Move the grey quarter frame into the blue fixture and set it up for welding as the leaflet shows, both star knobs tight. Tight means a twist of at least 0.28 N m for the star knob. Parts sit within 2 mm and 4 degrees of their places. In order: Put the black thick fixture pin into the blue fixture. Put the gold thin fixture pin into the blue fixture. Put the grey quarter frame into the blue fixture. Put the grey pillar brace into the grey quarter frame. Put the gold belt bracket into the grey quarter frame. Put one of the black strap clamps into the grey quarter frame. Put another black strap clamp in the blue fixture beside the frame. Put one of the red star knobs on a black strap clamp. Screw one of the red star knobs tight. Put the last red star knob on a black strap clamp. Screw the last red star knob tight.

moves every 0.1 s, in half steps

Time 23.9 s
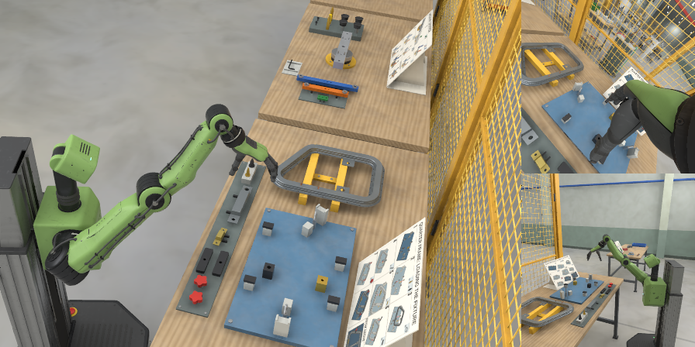C540 R523769578500600500600500506096t515488623i521606624m504606625r487607622e454775555

hold
R500498500
R500492500e500492500
R500484500e502486500
R500478500e502478500
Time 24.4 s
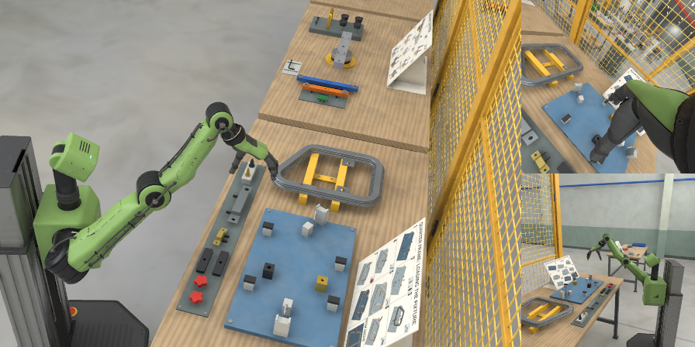C540 R523767578500600500600500506096t515488623i521606624m504606625r487607622e454773555

R500472500e500472500
R500464500e500464500
R500458502e498456500
R500452502e492448499
R500446502e488442499
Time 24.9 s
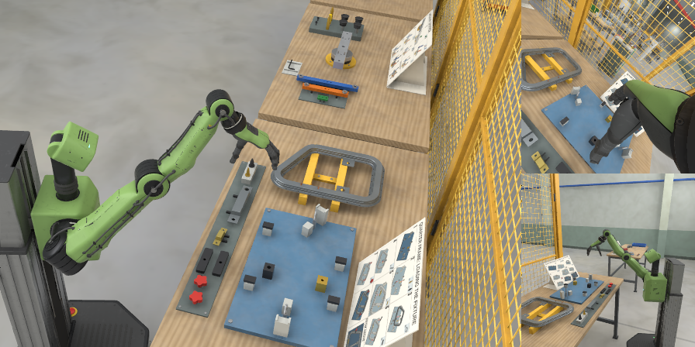C540 R523757578500600500600500506096t515488623i521606624m504606625r487607622e453763555

R500442500e488442499
R502446500e494448499
R502450500e496452500
R502454500e500454500
R502450500e498454500
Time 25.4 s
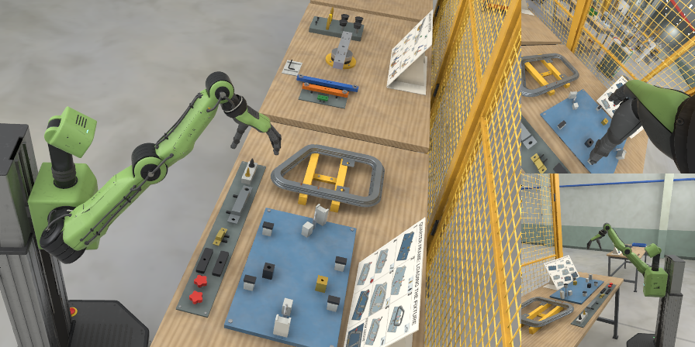C540 R522743578501600500600499505096t515488623i521606624m504606625r487607622e452749555

R502450502e498454500
R502450502e498454500
R502452502e500454500
R502452500e500454500
R502450500e498454500
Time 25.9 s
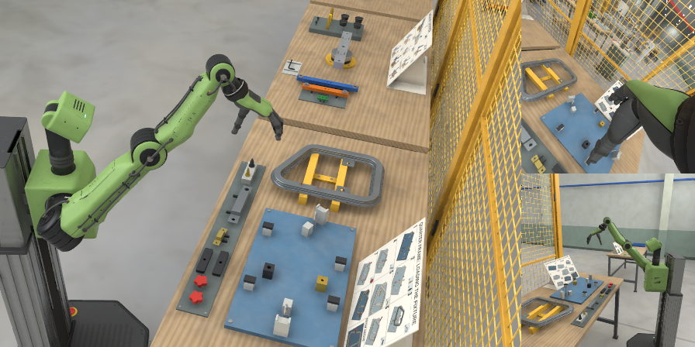C540 R523731578501600500600499505096t515488623i521606624m504606625r487607622e452736555

R502450500e498452500
R502452500e500456500
R502454502e500456500
R502452502e500454500
R502450502e498454500
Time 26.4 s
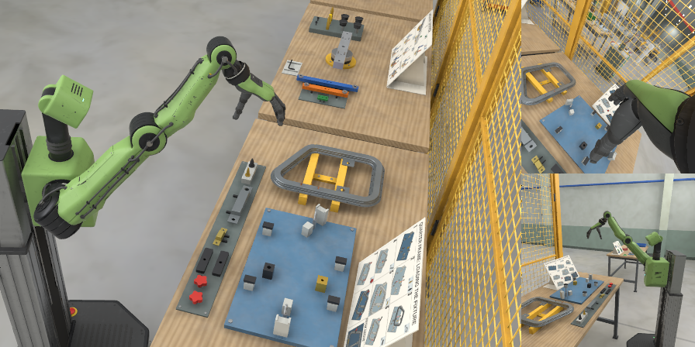C540 R523718578501600500600499505096t515488623i521606624m504606625r487607622e452724555

R500450500e498454500
R500450500e498454500
R502452500e498454500
R502452500e500454500
R502450500e498454500
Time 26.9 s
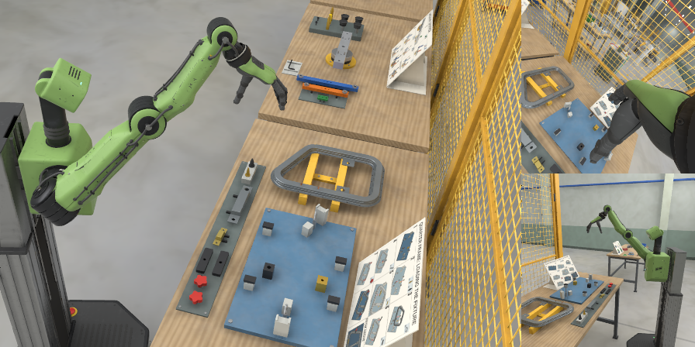C540 R522706578501600500600499505096t515488623i521606624m504606625r487607622e452711555

R502452500e500454500
R502452502e500454500
R502452502e500454500
R502450502e498452500
R500450500e498452500
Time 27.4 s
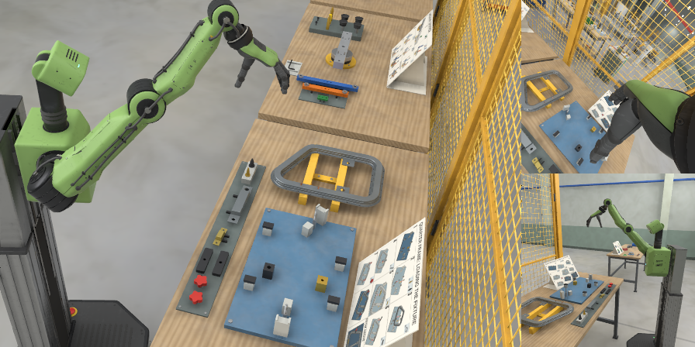C540 R523693578501600500600499505096t515488623i521606624m504606625r487607622e452699555

R500452500e500456500
R502452500e500456500
R502454500e502456500
R502458500e506460501
R502466502e514470501
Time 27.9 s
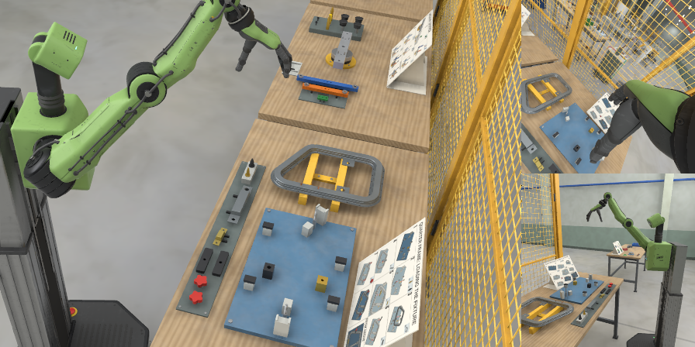C540 R523681578500600500600500506096t515488623i521606624m504606625r487607622e452687555

R502474502e510478501
R500482500e504484500
R498488500e500488500
hold
hold
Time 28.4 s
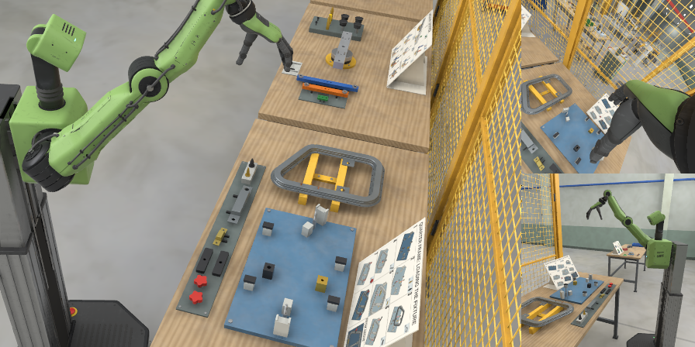C540 R523678578500600500600500506096t515488623i521606624m504606625r487607622e454683555

hold
hold
E489507
E464526
E432549
E407567
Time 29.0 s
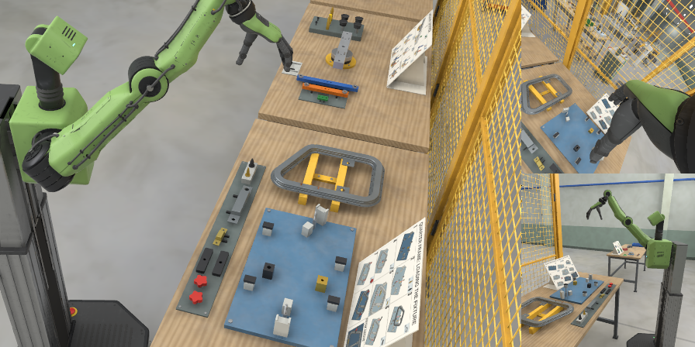C540 R523678578500600500600500506096t515488623i521606624m504606625r487607622e454683555

E400571
E416559
hold
hold
hold
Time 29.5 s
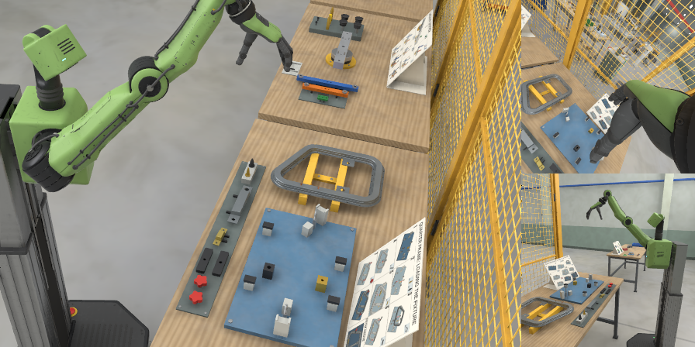C540 R523678578500600500600500506096t515488623i521606624m504606625r487607622e454683555

hold
hold
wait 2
R506516499497496503500
R517534499494492507500
R529562501491486510500
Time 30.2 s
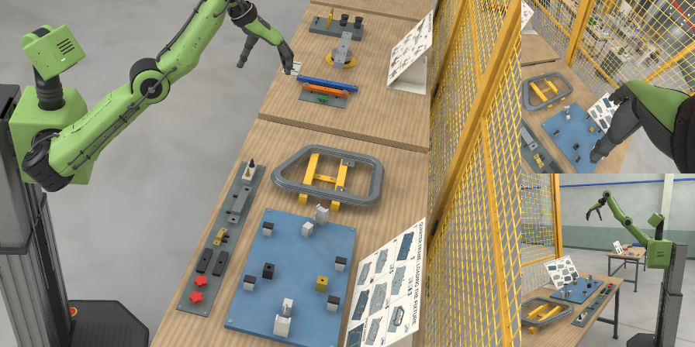C540 R523680578498600499600502508096t515488623i521606624m504606625r487607622e455685555

R538582501489480514500
R538596503488478516500
R533592501488478516500
R522572499490482513500
R513548499494488507500
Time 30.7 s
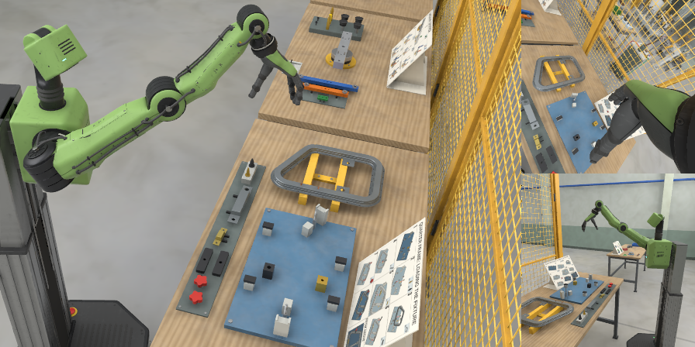C540 R532703577486598486595517525096t515488623i521606624m504606625r487607622e464697556

R504524500
hold
R500500500500500500500
hold
hold
Ri499500500m500493500r500499500
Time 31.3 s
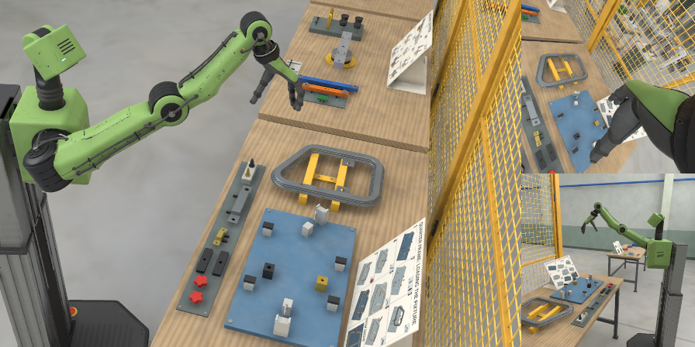C540 R533707577485598485594518528096t515488623i521606624m504606625r487607622e465700556

Ri497500500m500467494r500480501
Ri495500500m501445473r501448487
Ri495500500m502450457r502438457
Rm502473461r502460447
Rr502487462
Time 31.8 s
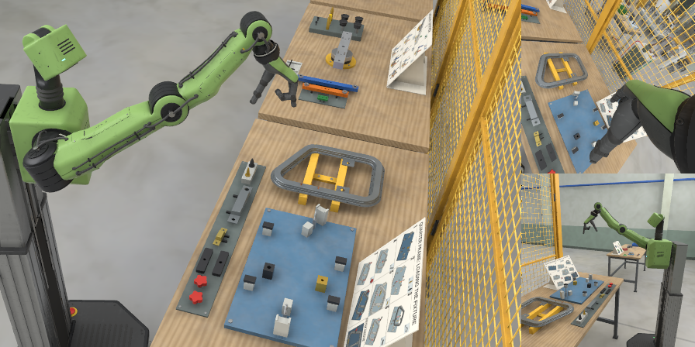C540 R533706577486598485594518527072t515488623i515605624m506544581r489540575e465700556

Rm500498493r501498487
Rm500500495r500500495
hold
B500500504
B500500513
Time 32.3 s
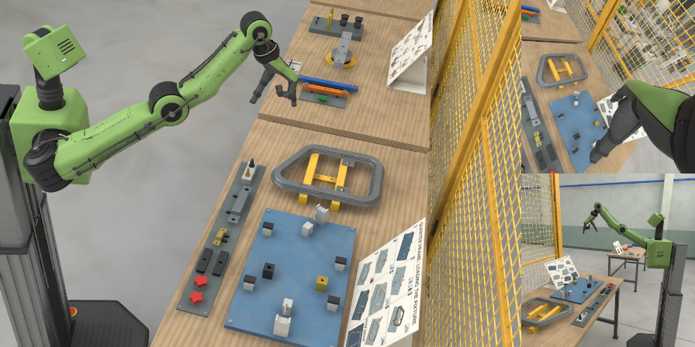C540 R533706578486598485594518528072t515488623i515605624m506544575r490540566e465700556

B500500527
R500500504 B500500540
R498500507 B500500552
R498500507 B500500561
R499500504 B500500569
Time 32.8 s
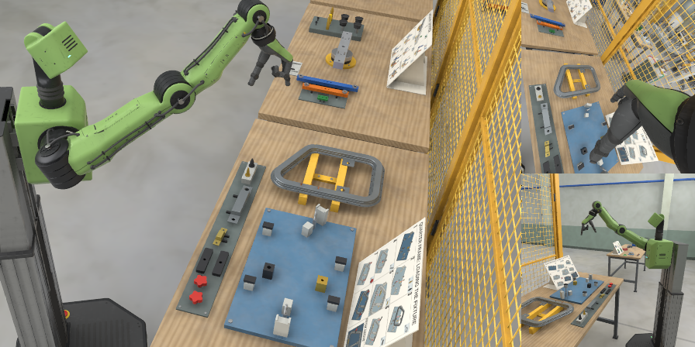C540 R529707607488598483588518544072t515488623i515605624m506544575r490540566e467701571

B500500575
B500500578
R498498502 B500500578
B500500576
B500500571
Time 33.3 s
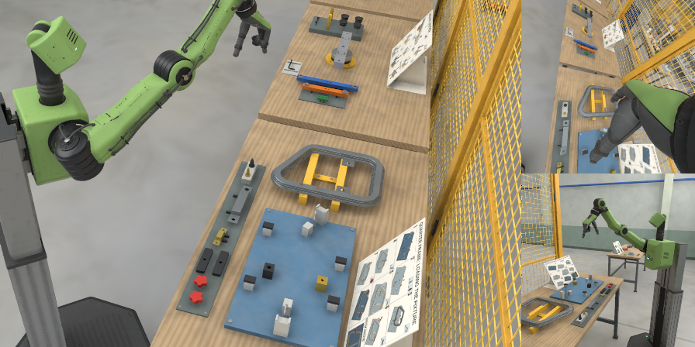C540 R514707649494598480572518567072t515488623i515605624m506544575r490540566e464700597

B500500564
B500500556
R502500496 B500500546
B500500533
B500500520
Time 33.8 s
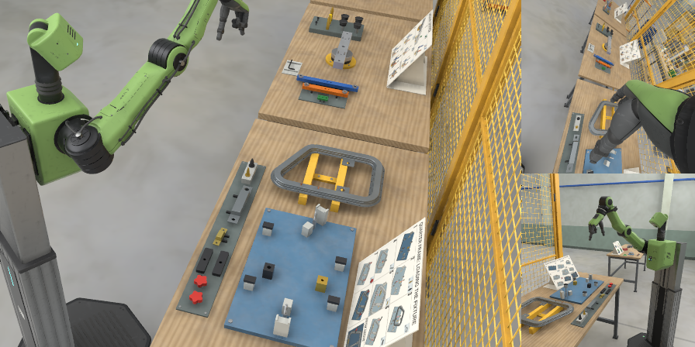C540 R500706671497598479560518578072t515488623i515605624m506544575r490540566e458700614

R503500497
hold
hold
hold
hold
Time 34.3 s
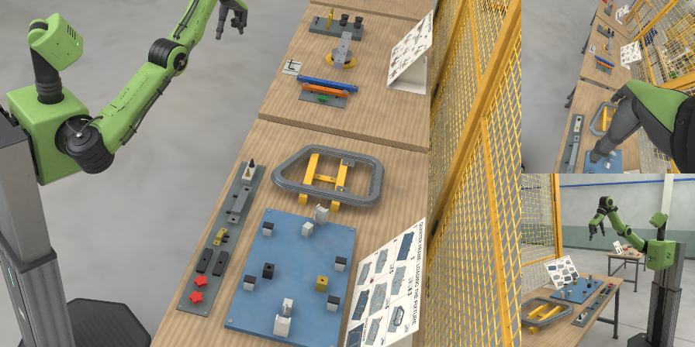C540 R499706673498598479559518579072t515488623i515605624m506544575r490540566e458700615

hold
hold
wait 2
R507518506498496500500t500502500i500496501
R516542512496490501500t500510502i500484502
R526576518494482501500t500513501i500483501
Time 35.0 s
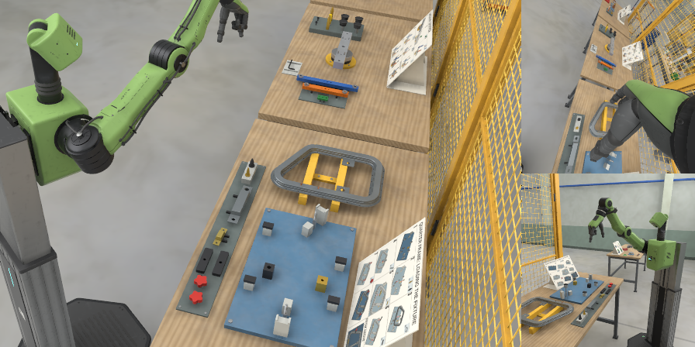C540 R500710674498597478556519580065t515491624i515599625m506544575r490540566e459703616

R534602522492476500500t500514500i500487500
R535620525492474500500t500511500i500489500
R534624522492474500500t500512500i500487500
R530624519494472499500t500514500i500488500
R528624519497474495500t500512500i500489500
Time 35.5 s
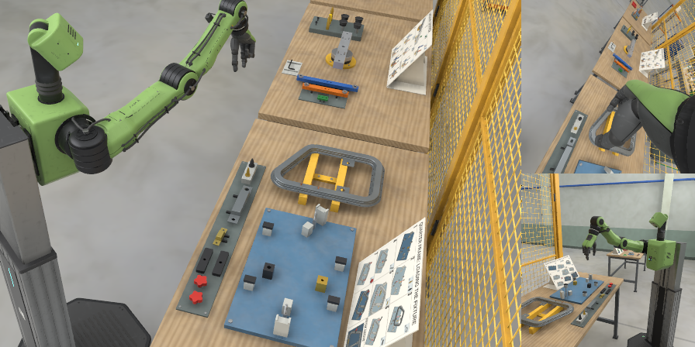C540 R509741679505596471536525590033t515512624i515576625m506544574r490540566e465725620

R530626519501474494500t500510500i500495500
R531626517504476491500t500501500i500499500
R529626515507476489500t501505499i501492498m500500499r500500499
R528626513508478485500t500502500i500498500m501500500r501500500
R526626512510478482500t500504500m500500501
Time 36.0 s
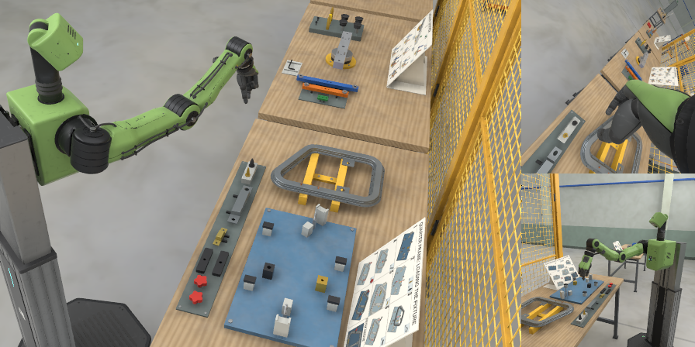C540 R518774684519595477518520596018t516522624i516567625m506544574r490540566e466752620

R524628512511480480500t500507499i500495499m500500499r500500499
R524630510514480476500t501516496i502484495m500500497r500500497
R523630507515482471500t500502500i500498500m499500500r499500500
R518630500516484469500t499495501i499508502m500500502
R511626496514486468500m500500502r500500502
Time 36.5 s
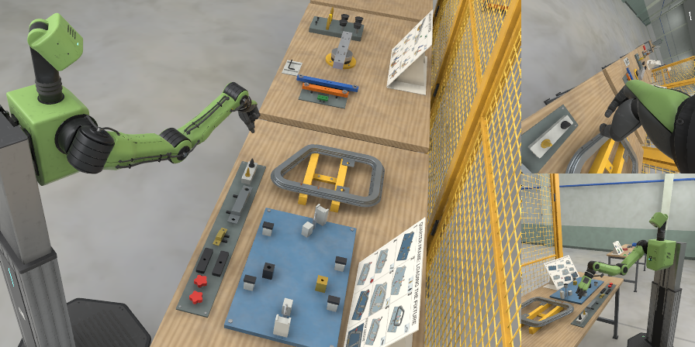C540 R524805687541591492505507600006t516531623i516561624m506543573r490540565e459779613

R506620493510490474500i499505501
R504608493507494479500
R501584494
R499558498501500494500
R498530500
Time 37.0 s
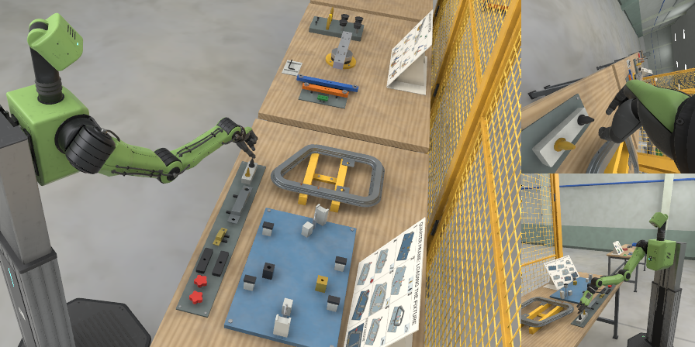C540 R526833685557582501499500600017t515525624i515569626m506544574r490540566e453792607

hold
R500500500500500500500
R500500500
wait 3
R498512500
R498526500
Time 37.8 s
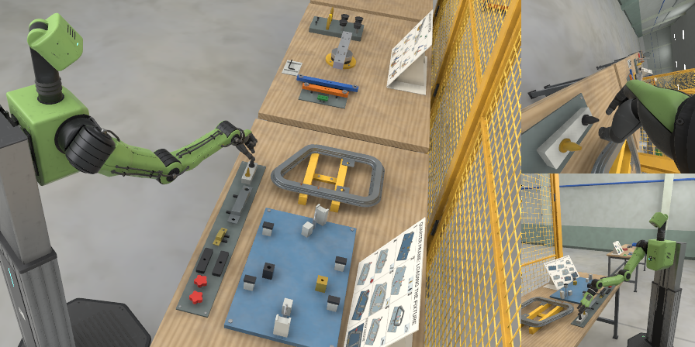C540 R526835685557582501499500600017t515525624i515569626m506544574r490540566e453793606

R499534498
R500534500
R498532500500500500500
R498526500
R498516500
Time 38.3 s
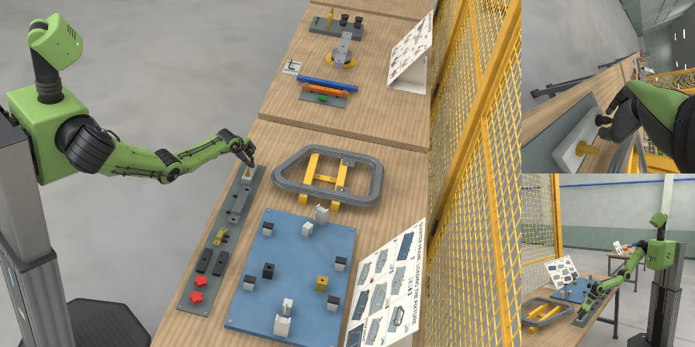C540 R525844685557582500499500600017t515525624i515569626m506543574r490540566e454792606

R500506500
R500500500500500500500
R500500500
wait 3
Rt500504501i500495500
hold
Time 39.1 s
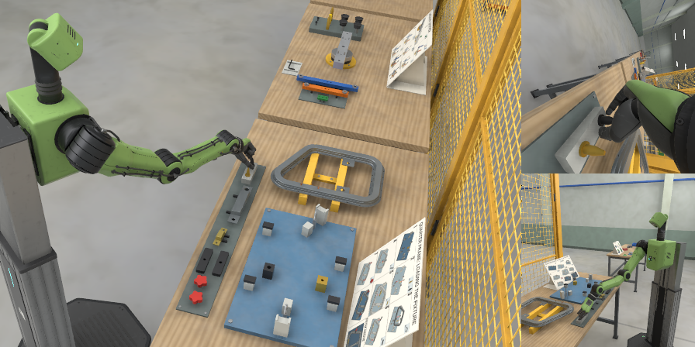C540 R525845685557582500499500600014t515526624i515567626m506543574r490540566e454792606

Rt500504500i500494500
Rt500506500i500494500
Ri500494500
Rt500504500i501494500
Rt500505500i500497500
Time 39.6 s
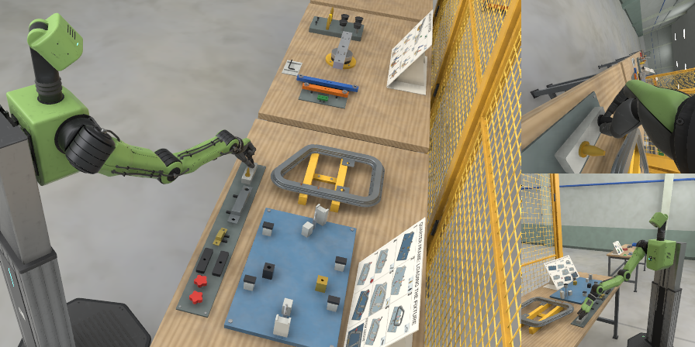C540 R525845685557582500499500600005t515532625i515560626m506543574r490540566e454792606

Rt501504498i501495498
Rt501509497i502490496m500500498r500500498
Rt501513496i502486495m500500497r500500497
R500490500t501513496m500500497r500500497
R500474500m500500497r500500497
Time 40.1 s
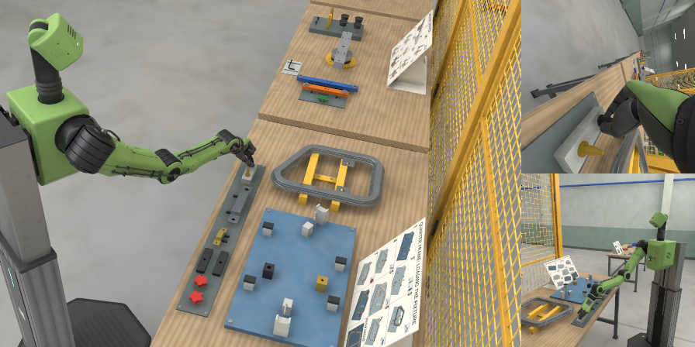C540 R525844685557582500499500600003t515533624i516559625m506544572r490540563e454792606

R500452500m500500497r500500497
R501432502500498500500m500500497r500500497
R504416501
R505406495500500500500m500500497r500501497
R509416469501508504500
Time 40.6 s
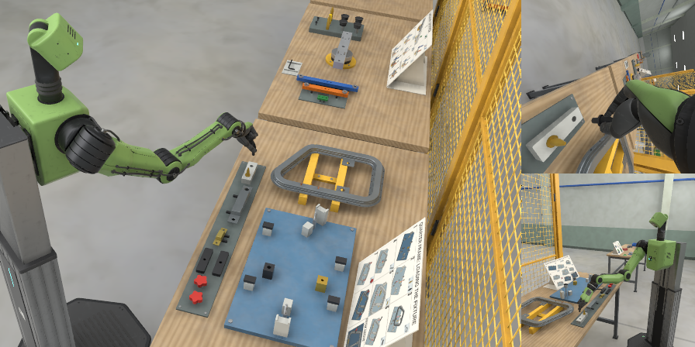C540 R526824684557582501499500600003t515533624i516559626m507544567r490541558e453792607

R518436432502520511500
R528462398503532515500m500500497r500501498
R531482378502538517500
R528498369503540515500
R527502367504542511500m500501498r500501499
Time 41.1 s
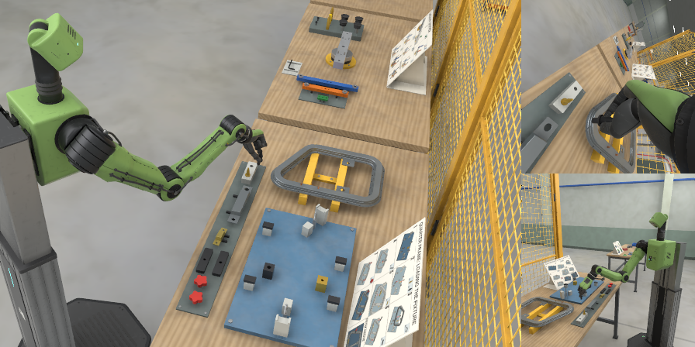C540 R532817656544589489528498596003t515533624i516559626m507544564r490542556e456800595

R525502366502542509500
R524502364501540506500
R522502363499540504500
R520504363498538501500
R518502362496538499500
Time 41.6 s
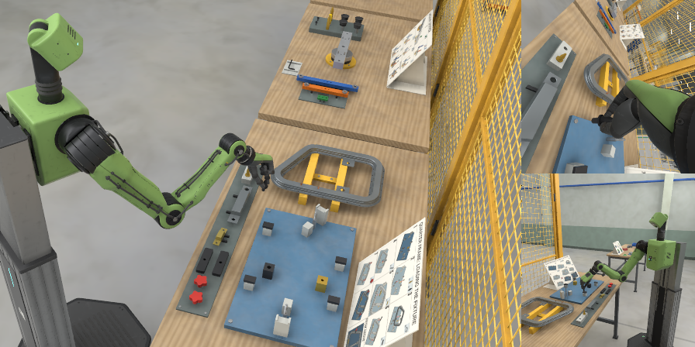C540 R537817620535590475560499580004t515533624i516559626m507545563r490543555e460808572

R515502364497538497500
R513502363495536497500
R511502363491536496500
R511500365489536493500
R511502367489536493500
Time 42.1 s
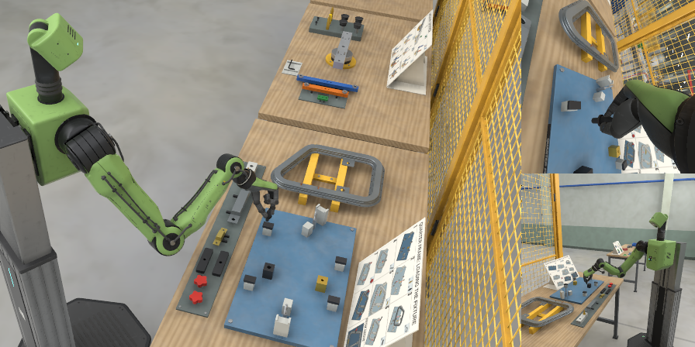C540 R539818585528587459583500556004t515533624i516559626m507545563r490543555e463808544

R509502366487534495500
R508502368485534494500
R507516382487528493500
R505540407493520496500
R504552437496510499500
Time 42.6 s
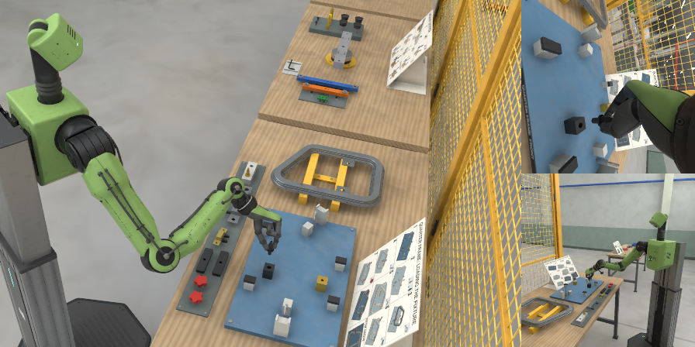C540 R541824555520582446594500534004t515533624i516559626m507545563r490543555e462800519

R501552469
R498540489502500500500
R499520498
R498504500500500500500
R500500502
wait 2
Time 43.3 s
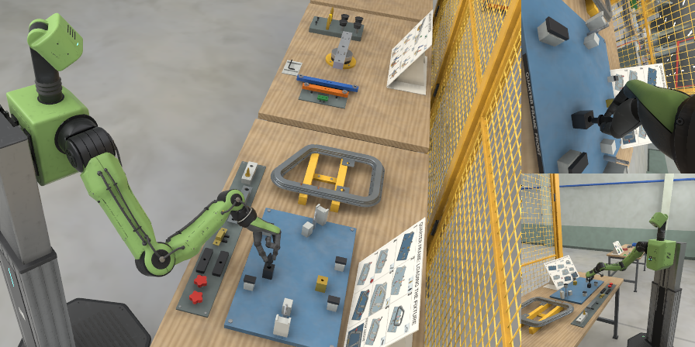C540 R541831552519582446594500534004t515533624i516559626m507545563r490543555e459800516

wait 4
R500498502
hold
hold
hold
R501506502504504501500
R503512503505508503500
R502516500
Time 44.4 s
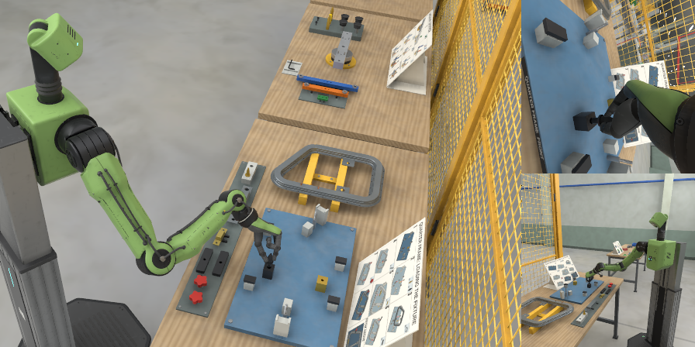C540 R541832553516584448595501531004t515533624i516559626m507545563r490543555e460801517

R500516500502500500500
R498510500
hold
R500500500
hold
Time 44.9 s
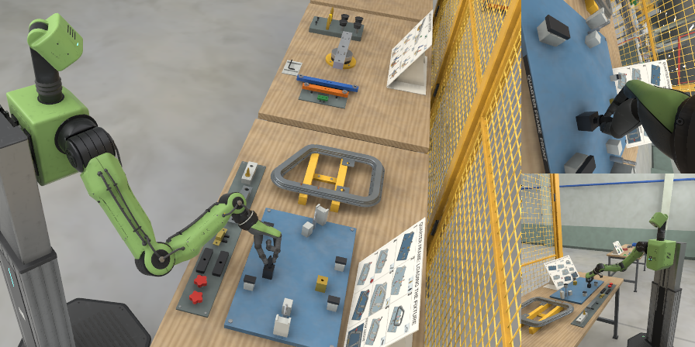C540 R541834552517584448595500531003t515534624i516559626m507545563r490543555e459801517

hold
R498508501500498500500
R498516501500494500500
R498520500500492500500
R498518500500494500500
